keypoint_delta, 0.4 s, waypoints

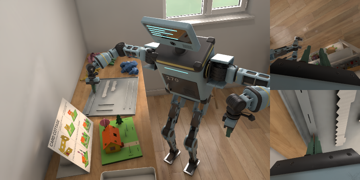R -457 999 1486, -2 98 -20, 100 0 -7, 2. L 431 884 798, 0 100 0, -60 0 -80, 30. Base. Camera 1036, -6 57 82, 100 10 0

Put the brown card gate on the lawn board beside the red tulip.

R500494500505499500496499501 B500500500
